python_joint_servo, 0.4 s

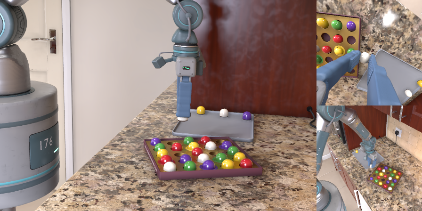R joints -16 31 117 1 32 0, 487 132 78, -1 0 -100, -27 96 1, 24. Torso joints 285. Camera 727 -976 361, -26 94 -23, 96 27 2
arm.servo_j([-0.277, 0.538, 2.044, 0.012, 0.564, -0.005])
arm.gripper.move(0.024)
torso.move(0.285)

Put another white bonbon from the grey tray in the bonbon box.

arm.servo_j([-0.189, 0.530, 2.059, -0.005, 0.558, -0.371])
